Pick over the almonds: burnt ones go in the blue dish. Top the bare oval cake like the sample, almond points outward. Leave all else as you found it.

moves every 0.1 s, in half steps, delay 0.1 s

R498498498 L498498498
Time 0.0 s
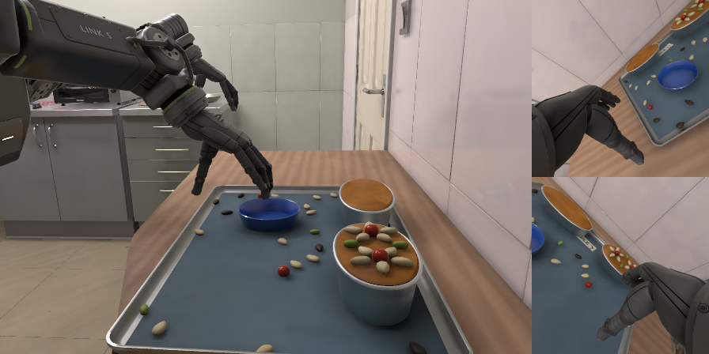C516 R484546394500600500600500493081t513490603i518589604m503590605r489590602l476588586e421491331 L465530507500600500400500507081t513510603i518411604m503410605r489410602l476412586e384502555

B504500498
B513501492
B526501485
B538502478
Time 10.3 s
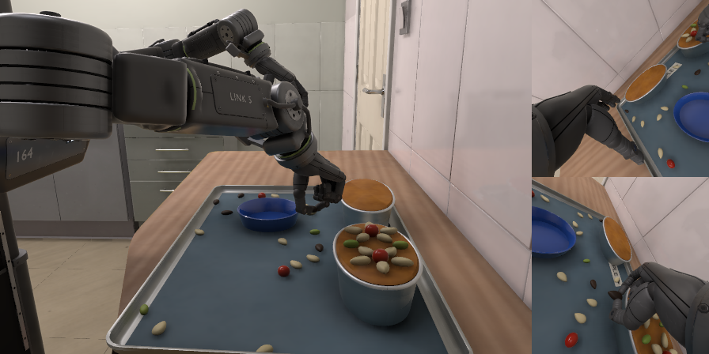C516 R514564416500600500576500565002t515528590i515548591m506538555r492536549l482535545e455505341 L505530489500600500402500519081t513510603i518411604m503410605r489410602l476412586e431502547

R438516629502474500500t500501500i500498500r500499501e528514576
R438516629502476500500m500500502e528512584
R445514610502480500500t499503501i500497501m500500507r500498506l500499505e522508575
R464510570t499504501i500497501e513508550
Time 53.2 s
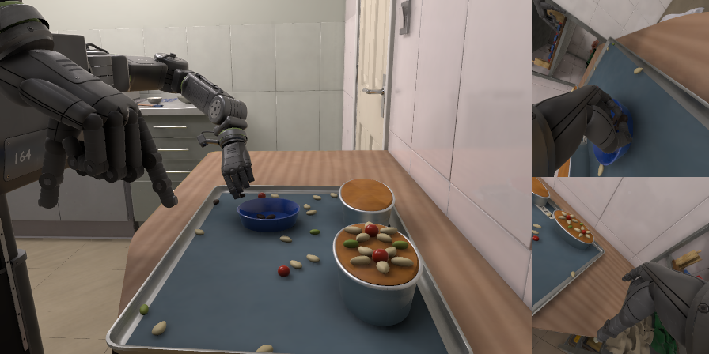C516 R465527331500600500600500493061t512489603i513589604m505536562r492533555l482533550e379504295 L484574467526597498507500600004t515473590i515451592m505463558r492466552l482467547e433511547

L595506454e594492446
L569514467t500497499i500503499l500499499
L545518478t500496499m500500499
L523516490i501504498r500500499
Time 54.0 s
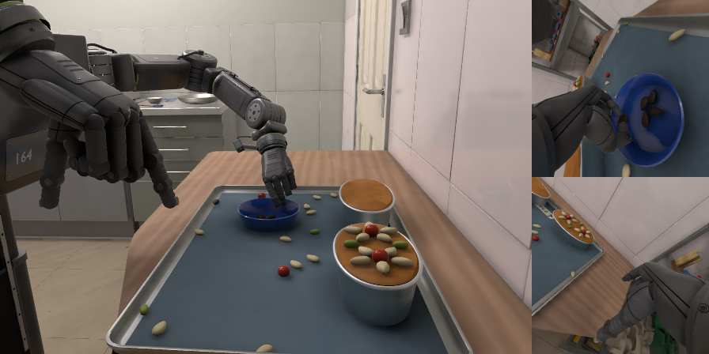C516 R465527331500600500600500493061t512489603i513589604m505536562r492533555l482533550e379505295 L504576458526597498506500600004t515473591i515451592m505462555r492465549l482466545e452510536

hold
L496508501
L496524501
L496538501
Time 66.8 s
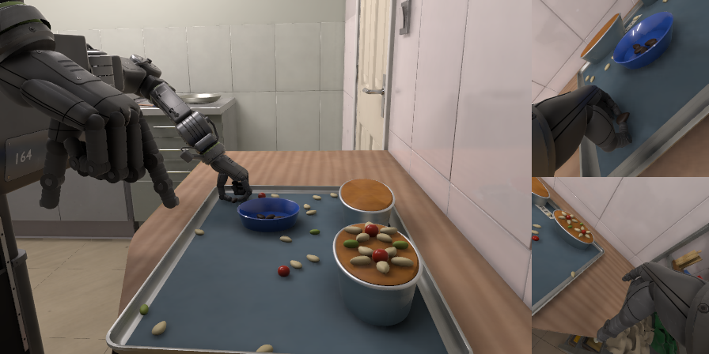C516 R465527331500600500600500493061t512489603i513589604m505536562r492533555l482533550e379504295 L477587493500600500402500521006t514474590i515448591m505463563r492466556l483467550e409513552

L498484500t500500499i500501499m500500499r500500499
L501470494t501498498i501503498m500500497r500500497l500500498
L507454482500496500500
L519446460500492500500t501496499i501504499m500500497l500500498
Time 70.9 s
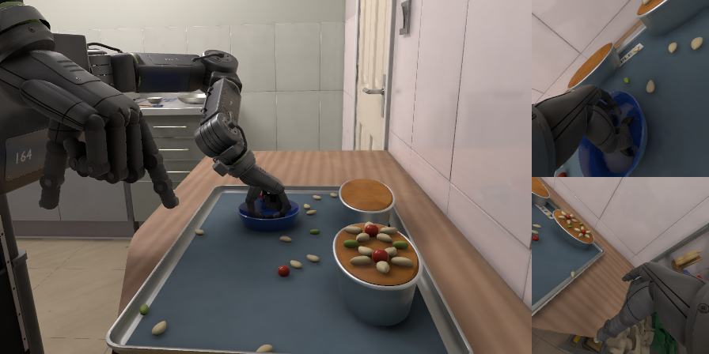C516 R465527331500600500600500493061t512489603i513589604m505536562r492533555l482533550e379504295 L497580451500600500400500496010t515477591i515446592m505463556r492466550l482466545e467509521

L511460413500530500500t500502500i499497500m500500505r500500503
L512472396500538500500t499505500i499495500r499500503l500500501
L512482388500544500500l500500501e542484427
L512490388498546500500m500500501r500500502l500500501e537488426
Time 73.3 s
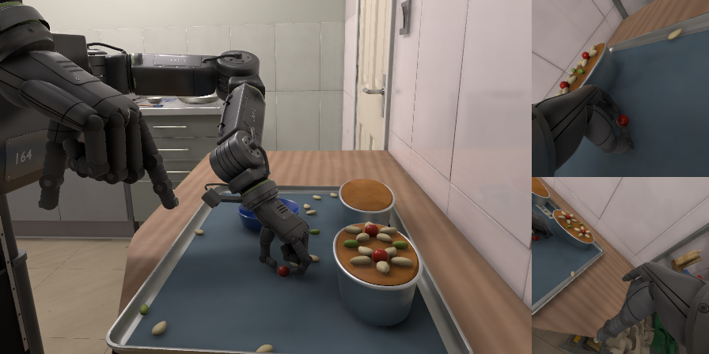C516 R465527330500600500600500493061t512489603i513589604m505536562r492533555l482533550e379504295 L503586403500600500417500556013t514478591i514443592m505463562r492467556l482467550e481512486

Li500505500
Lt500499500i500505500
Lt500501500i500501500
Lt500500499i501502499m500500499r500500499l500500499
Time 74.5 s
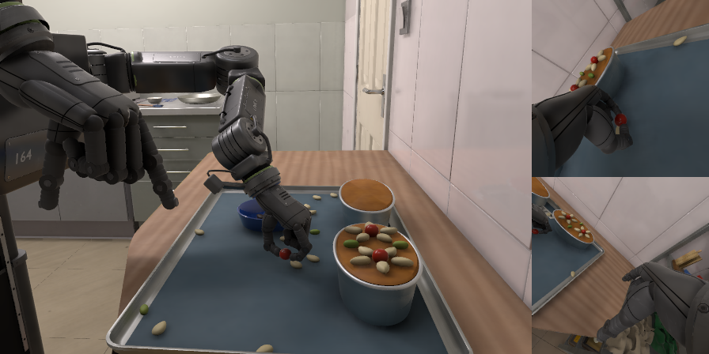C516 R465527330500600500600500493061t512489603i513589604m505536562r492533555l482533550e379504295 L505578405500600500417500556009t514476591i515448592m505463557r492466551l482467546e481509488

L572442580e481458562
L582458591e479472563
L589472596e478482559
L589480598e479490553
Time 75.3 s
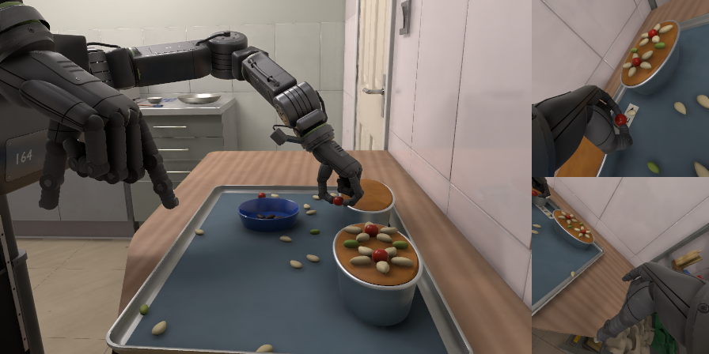C516 R465527331500600500600500493061t512489603i513589604m505536562r492533555l482533550e379505295 L532567433499600500417500556009t514476591i515448592m505463556r492466551l482466545e475500507

L579492585
L564494572
L547496555
L529496535
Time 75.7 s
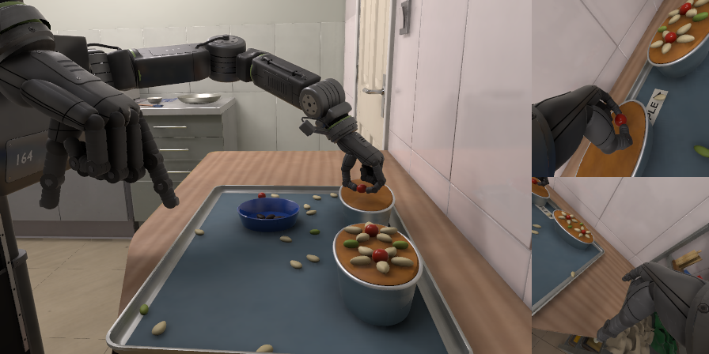C516 R465527331500600500600500493061t512489603i513589604m505536562r492533555l482533550e379505295 L544566446499600500417500556009t514476591i515448592m505463556r492466551l482466545e473502510

hold
hold
hold
hold
L498508500
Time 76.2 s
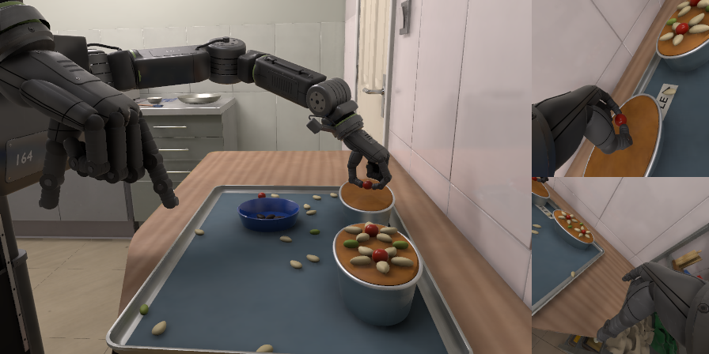C516 R465527331500600500600500493061t512489603i513589604m505536562r492533555l482533550e379505295 L547566449500600500417500556009t514476591i515448592m505463556r492466551l482466545e473503511

L498518498
L500526498
L498526498t501498499i500502500
L498522500t500499500i500501500
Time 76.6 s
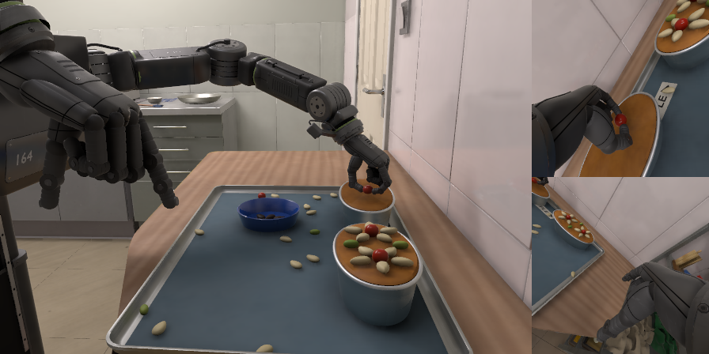C516 R465527331500600500600500493061t512489603i513589604m505536562r492533555l482533550e379505295 L547569449500600500417500556009t514476591i515448592m505463556r492466551l482466545e474504510

L498514502t500501500i500499500
L498508502t499502500
Lt499502500i500498499
Lt500503500i500498500
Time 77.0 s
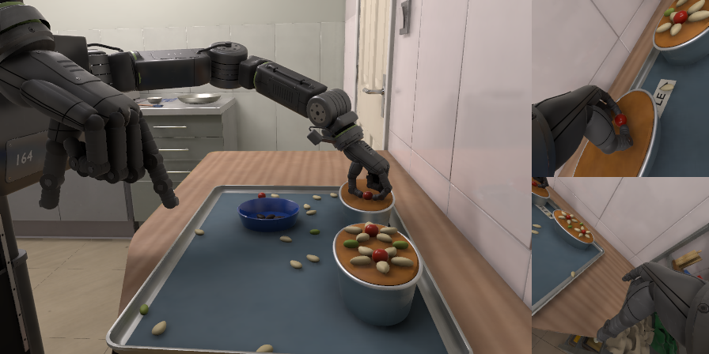C516 R465527331500600500600500493061t512489603i513589604m505536562r492533555l482533550e379505295 L547571449500600500417500556011t514478591i515447592m505463556r492466551l482466545e474506510

L498498500t500503500i500497500
L498488500t500501500i499497500m500500502r500500502l500500501
L494478501500502500500m500500504r500501502
L479468496502512498500t500499500m500500505r500501503e492480512
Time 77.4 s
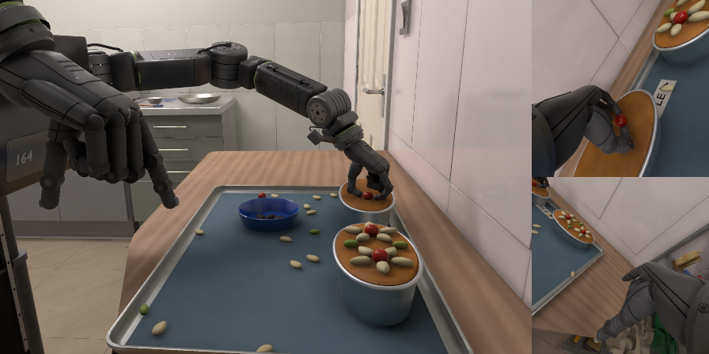C516 R465527331500600500600500493061t512489603i513589604m505536562r492533555l482533550e379505295 L547570449500600500417500556015t514480591i514443592m505463558r492466552l482466546e474505510

L460468491505526495500i500499500r500500502l500500501
L438478485509544492500t500499499m500500502r500500502l500500501
L425494481512558490500t500499499i500501500m500500501r500500502l501502504
L419504478512568486500t501496499i501503499r500500501l501501503
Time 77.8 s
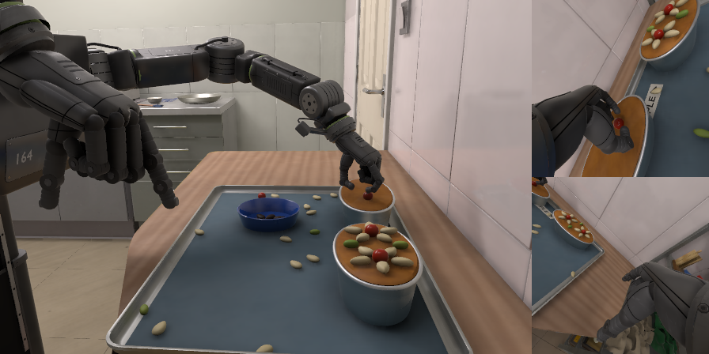C516 R465527331500600500600500493061t512489603i513589604m505536562r492533555l482533550e379505295 L541567447503600503427500568014t514479591i514442592m505463561r492466554l482466547e472503513

L417514479511572484500t500498500i500501500m500500501r500500501
L419524480509576482500t500498499i500502499m499500500e483516528
L423536481509574482500t500500501i500500501e487522521
L434548486507568482500e492530514
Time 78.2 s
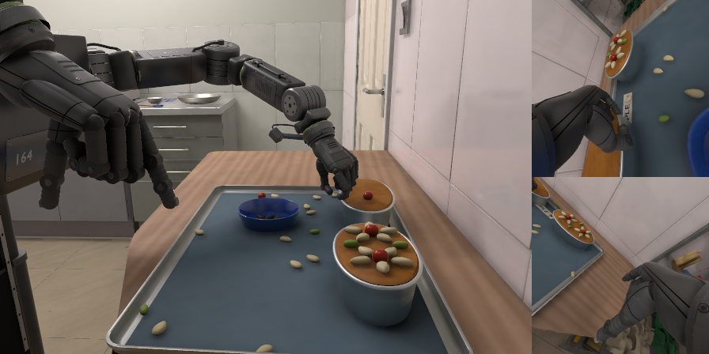C516 R465527331500600500600500493061t512489603i513589604m505536562r492533555l482533550e379505295 L529569444515599506459500591011t514477590i514444591m505463562r492467555l483467550e469505518

L449554489503560485500t500501501e497534507
L466552494502546489500m500500501e500536500
L481544497501532492500e502528498
L490528500e503522495
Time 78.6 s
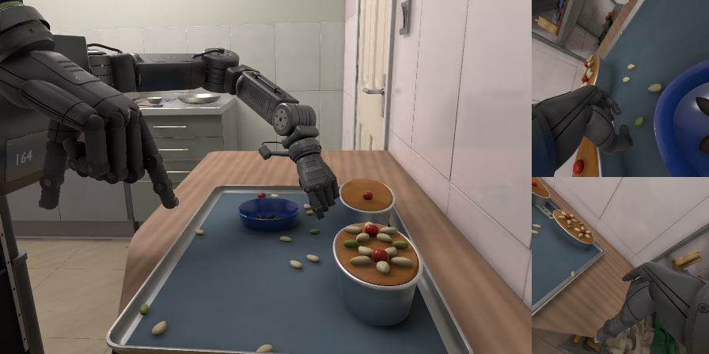C516 R465527331500600500600500493061t512489603i513589604m505536562r492533555l482533550e379505295 L521578442525597502492500600012t514478591i515444592m505463562r492467555l483467550e468510520

L494514501500508498500
hold
hold
hold
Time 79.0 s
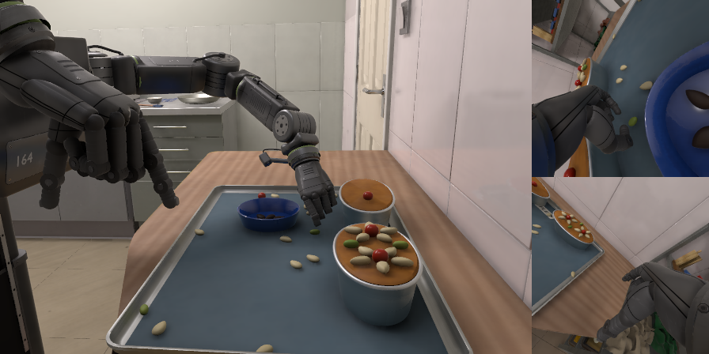C516 R465527331500600500600500493061t512489603i513589604m505536562r492533555l482533550e379505295 L521580442526597501496500600012t514478591i515444592m505463563r492467555l483467550e468512520

hold
Re498488500 L498512500500506500500e505502493
L498522500500512500500
L498530500500512500500
L496532503500510500500t500497500i500504500m501500500
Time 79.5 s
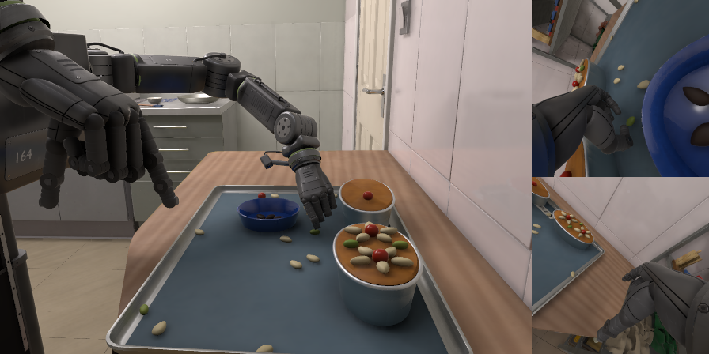C516 R465527331500600500600500493061t512489603i513589604m505536562r492533555l482533550e379504295 L521582442526597500500500600012t514478591i515444592m505463563r492467555l483467550e468512519

L498524502t500495500i500506500
L498516502
L498508500i501506499
Li501506500
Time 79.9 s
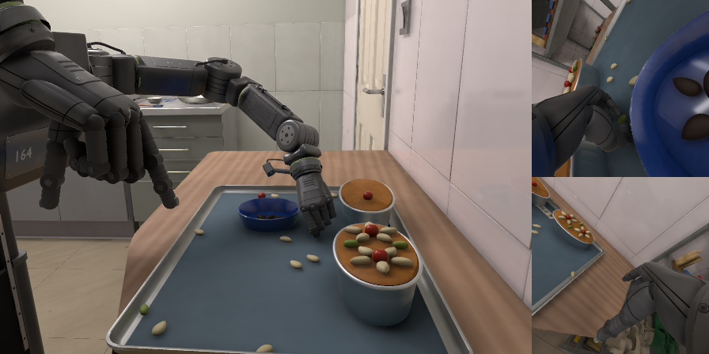C516 R465527331500600500600500493061t512489603i513589604m505536562r492533555l482533550e379504295 L521586442526597499503500600005t514473591i515449592m506464563r492467555l483467550e469515518

Lt501498500
Lt500501499i500501499
Lt501498497i501502497m500500498r500500498l500500499
Lm500500497l500500498
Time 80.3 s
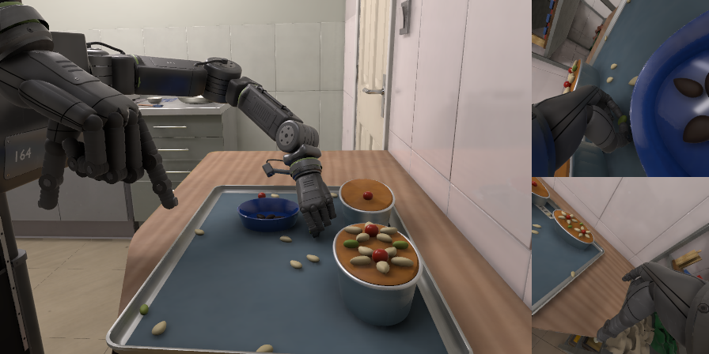C516 R465527330500600500600500493061t512489603i513589604m505536562r492533555l482533550e379504295 L521586442526597499503500600004t514474591i515452592m506463563r492467555l483467550e469515518

L498490502t501495498i501504499r500500497
L498476502i500504500m500500497l500500498
L501454504500502500500t500496500m500500497r500500498l500500498
L508438511500506500500t500498500i500503499r500500498
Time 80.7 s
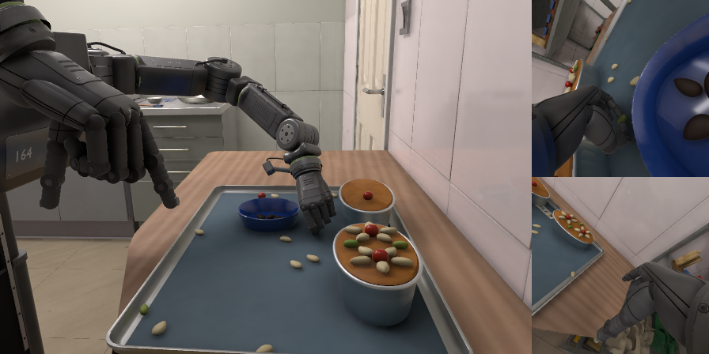C516 R465527331500600500600500493061t512489603i513589604m505536562r492533555l482533550e379504295 L521584442526597499503500600002t515473590i516453592m506463558r492467552l482467547e468514519

L525422526500510500500m500500498r500499498l500499499
L544416543500514500500e499480504
L562424562500518500500e500486500
L576434573498520500500e510492486
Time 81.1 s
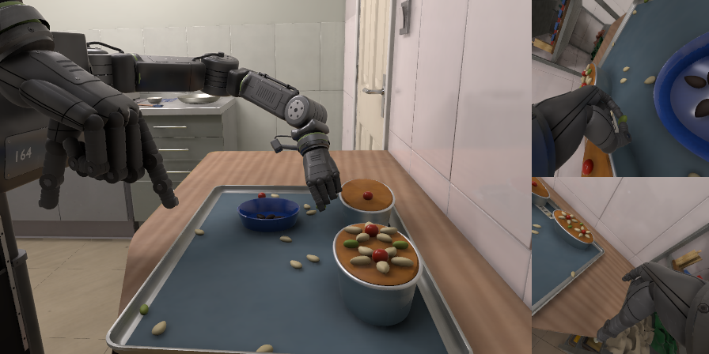C516 R465527331500600500600500493061t512489603i513589604m505536562r492533555l482533550e379504295 L527571448526597498510499599003t515473591i516453592m506463556r492466550l482466546e467511520

L577452575498520500500
L571468568500516500500
L554488553500510498500t500495498i500504498
L535500536500506498500i501505498r499499499l500500499
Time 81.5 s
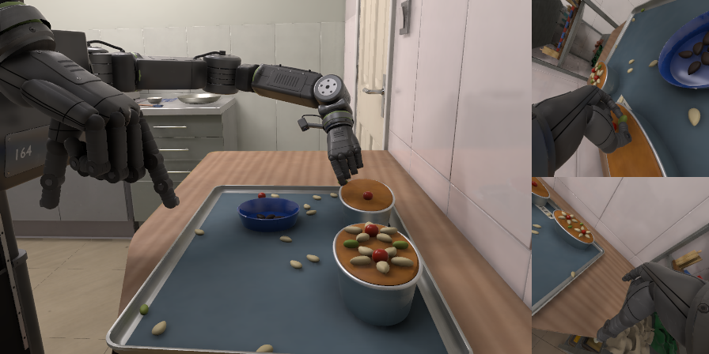C516 R465527331500600500600500493061t512489603i513589604m505536562r492533555l482533550e379503295 L538565458525597495519500598003t515473591i515453592m506463556r492466550l482466546e469511517

L518506519m500499499
L506504509
L501502504502500500500
hold
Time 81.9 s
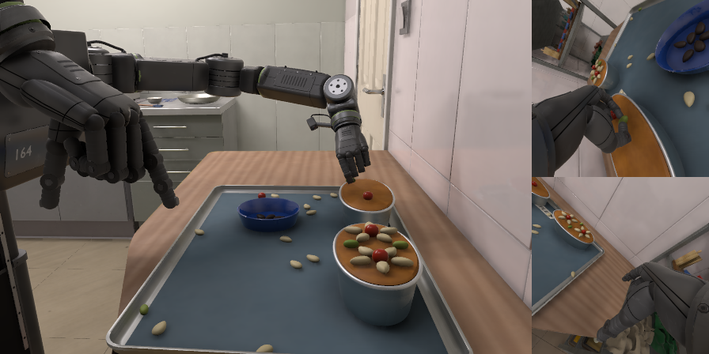C516 R465527331500600500600500493061t512489603i513589604m505536562r492533555l482533550e379503295 L542566461525597494521501598002t514473590i516454592m506462556r491465550l482466545e471512515

hold
hold
L498508500500494500500
L500518498500490500500
L500524498500488500500
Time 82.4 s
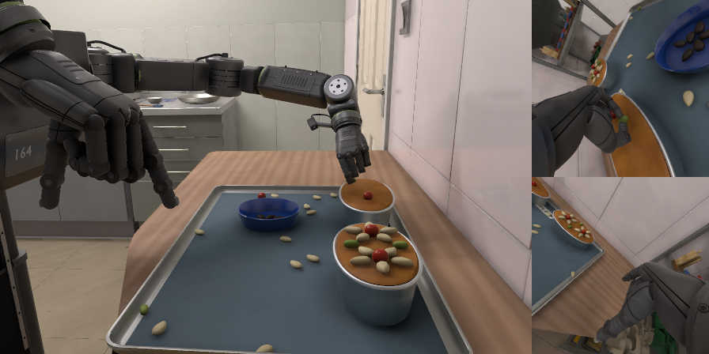C516 R465527331500600500600500493061t512489603i513589604m505536562r492533555l482533550e379503295 L542566461525597495520500598002t514473590i516454592m506462555r491465549l482466545e471512515

L500526498500490500500t501497499i501503498
L500520500t500499500i500501500
L498514500t500501500i500499500
Lt500502500
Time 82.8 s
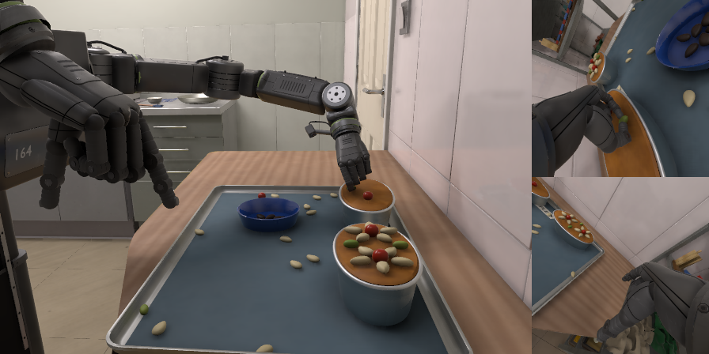C516 R465527331500600500600500493061t512489603i513589604m505536562r492533555l482533550e379503295 L542571461525597496514500599003t514473591i516453592m506462555r491465549l482466545e471514515

Lt500502500i500498500
Lt500503500i500497500
Lt500504500i499495500
L498490500
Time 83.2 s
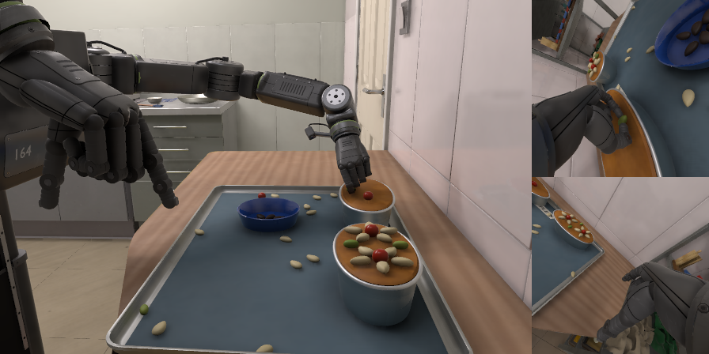C516 R465527331500600500600500493061t512489603i513589604m505536562r492533555l482533550e379503295 L542571461525597496514500599006t514475591i516452592m506462555r491465549l482466545e471515515

L494478503t500501500i499496501
L479472516500496502500t500498500i499497500m500500501r500500501l500500501
L457474532501490504500m500501504r500501502e470478548
L430486551499484508500t501497500r500502503e448480572
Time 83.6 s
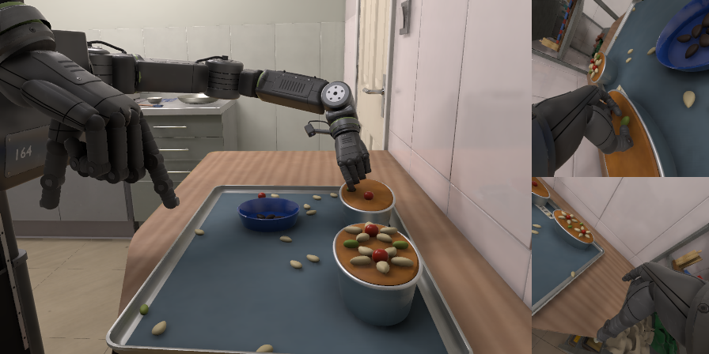C516 R466527331500600500600500493061t512489603i513589604m505536562r492533555l482533550e379503295 L541569461525597497514500599011t514478591i515447592m506462556r491465550l482466545e470513516

L411500567500478512500t500502500i500497500m500500504r500502503l500500501e430480586
L398512576499472516500t500505500i500494500m500500503l501502503
L393520581499466518500i499495500r500500502
L393524581498464521500m500500502
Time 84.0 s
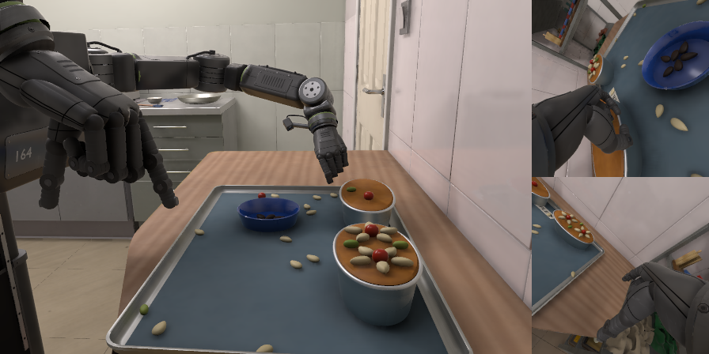C516 R465527331500600500600500493061t512489603i513589604m505536562r492533555l482533550e379504295 L529568471520598500503500600012t514478591i515443592m506463560r491467553l482466547e460510529

L391526581498462521500l500500502
L391528581498464521500r500499501
L393530581497466519500
L401532573497470517500
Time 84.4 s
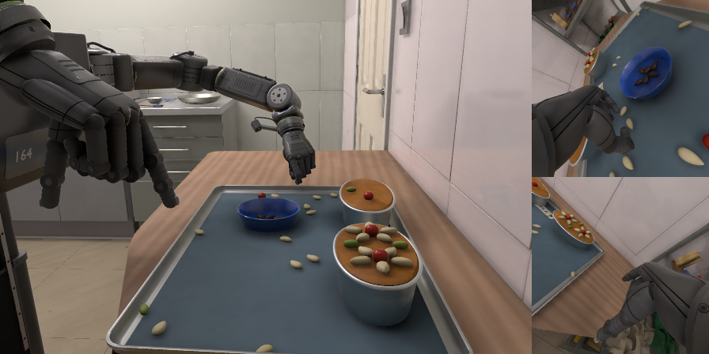C516 R465527331500600500600500493061t512489603i513589604m505536562r492533555l482533550e379504295 L509573486508600502480500598017t514481591i514440592m506463562r491467555l482467550e438510544

L412532565496476513500
L434532549498484511500
L455528533497490507500
L475518517
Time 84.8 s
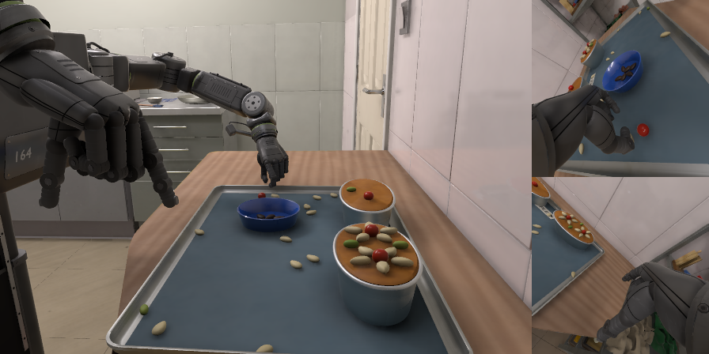C516 R465527331500600500600500493061t512489603i513589604m505536562r492533555l482533550e379504295 L495578496501600500467500594017t514481591i514440592m506463562r491466555l482467550e426510549

hold
hold
hold
hold
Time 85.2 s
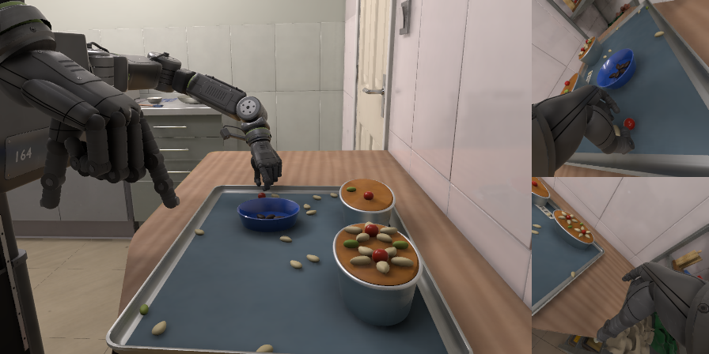C516 R465527331500600500600500493061t512489603i513589604m505536562r492533555l482533550e379504295 L493580497500600500466500594017t514481591i514440592m506463562r491466555l482467550e425510549

L498510502
L498522502
L498530500
L498530500t500497500i500503500
L500524500t501495500i501505500
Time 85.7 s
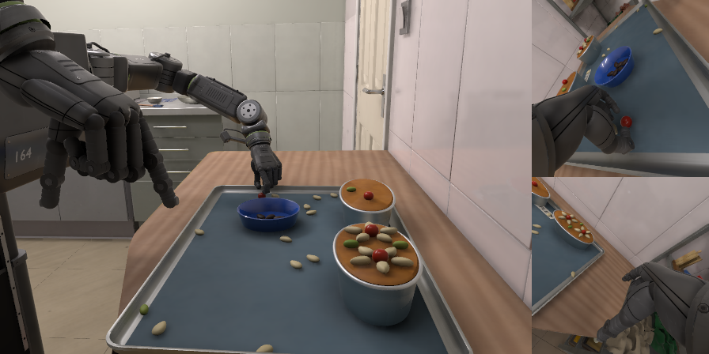C516 R465527331500600500600500493061t512489603i513589604m505536562r492533555l482533550e379504295 L493583497500600500466500594017t514481591i514440592m506463562r491466555l482467550e426511549

L498518500i501505500
Lt500497500i501505500
Lt500498500i501505500
Lt499503500i500501500
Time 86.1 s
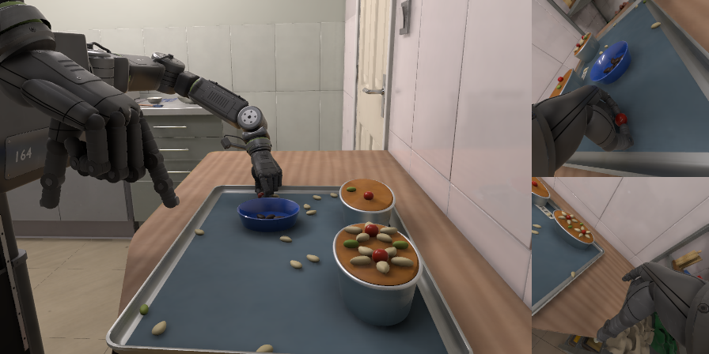C516 R465527331500600500600500493061t512489603i513589604m505536562r492533555l482533550e379504295 L494586497500600500466500594010t515476591i515446592m506463562r491466555l482467550e427511549

Lt500500499i500502498m500500499r500500499l500500499
Lm500500497r500500498l501500498
L498498500t500496499i500503499
L498488500m500500497r500500498l501500498
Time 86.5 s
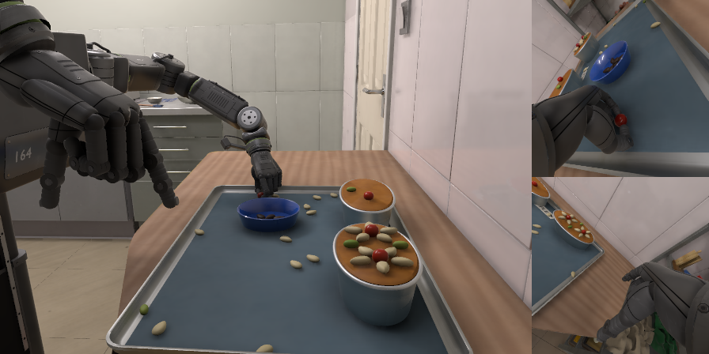C516 R465527331500600500600500493061t512489603i513589604m505536562r492533555l482533550e379504295 L493587497500600500466500594010t514478590i515447591m506463561r491466554l482467549e427511549

L502474498t500497499m500500497r500500498l500500498
L521460490500496500500i501503499r500500498
L545452480500492500500t501497499m500500498r500499498l500499498
L573450466500486500500
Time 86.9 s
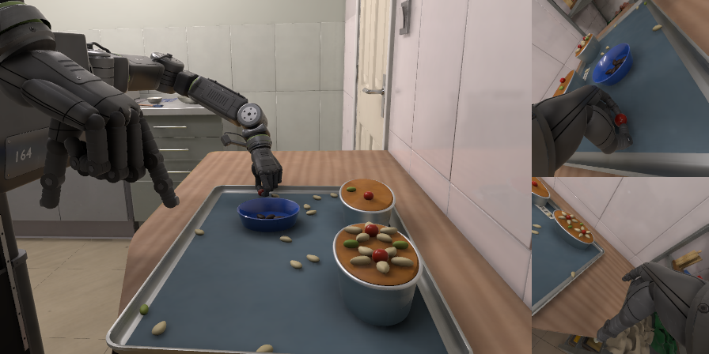C516 R465527331500600500600500493061t512489603i513589604m505536562r492533555l482533550e379504295 L494583497500600500465500594009t514476590i515447592m506463557r492466552l482467547e427511549

L598450456500482500500e578496472
L613452449500478500500e590492461
L620454446500476500500e599488451
L624458443502474498500
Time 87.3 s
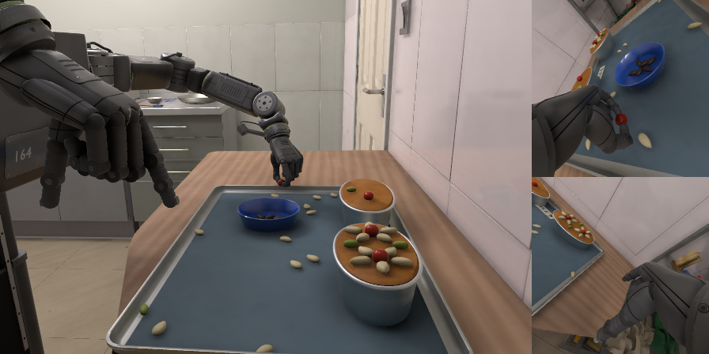C516 R466527331500600500600500493061t512489603i513589604m505536562r492533555l482533550e379504295 L511575490499600500456500590008t515476590i515447592m506463556r492465551l482466546e442510543

L624460443502474498500
L626462443502474498500
L624464445500474498500
L618470446500476498500e588490415
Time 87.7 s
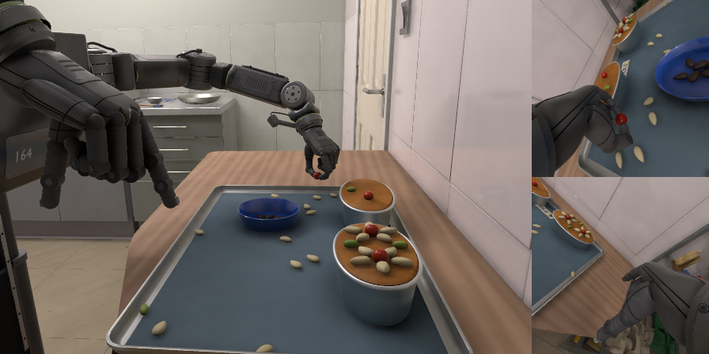C516 R465527331500600500600500493061t512489603i513589604m505536562r492533555l482533550e379504295 L531569481499600500443499582008t515476590i515447592m506463556r492465551l482466546e457509531

L605476450500480498500
L581488463
L556498473502492498500
L532504486
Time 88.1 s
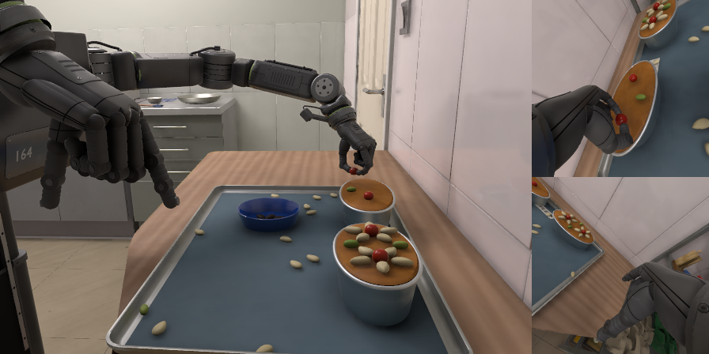C516 R466527331500600500600500493061t512489603i513589604m505536562r492533555l482533550e379504295 L547565474499600500436499577008t515476590i515447592m506463556r492465551l482466546e467508521

hold
L504502499500498498500
hold
hold
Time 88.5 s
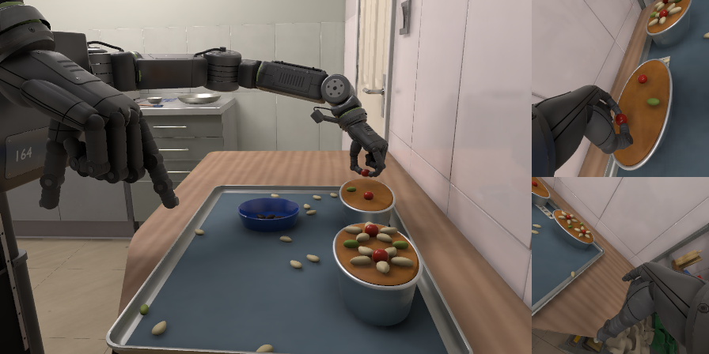C516 R465527331500600500600500493061t512489603i513589604m505536562r492533555l482533550e379504295 L551566472499600500434499575008t515476590i515447592m506463556r492465551l482466546e470509517

hold
L498508500
L498518500
L498524500
